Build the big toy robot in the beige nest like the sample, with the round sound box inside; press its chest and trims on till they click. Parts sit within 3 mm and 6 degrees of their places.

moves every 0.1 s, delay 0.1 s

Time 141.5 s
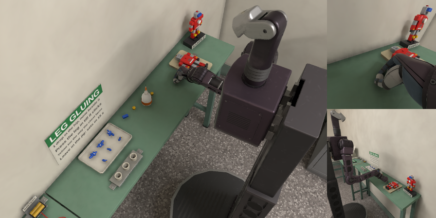C555 R512805510446584502504500600006t513526604i513553605m505537559r492534552l482533547e592767448

Rm500500497r500500498l501501498
R500495500
R500489500e503499506
R502479504m500501498r499501498l500501499e505497511
R504471510e507496516
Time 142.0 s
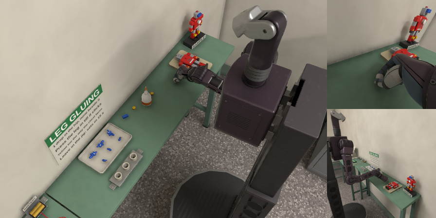C555 R512802511446584502504500600006t513526604i513553605m505537555r492534550l483534545e593767450

R510469524e509492525
R516472536e512488533
R520481545e513485536
R522489548e513484535
R520497544e510485529
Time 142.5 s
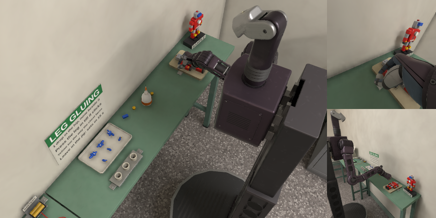C555 R519790526446584502504500600007t513526604i513553605m505538554r491534549l482535544e599761464

R517501537e507487523
R511505525e503491514
R507505515e501495509
R503504506e500498504
Re500500501
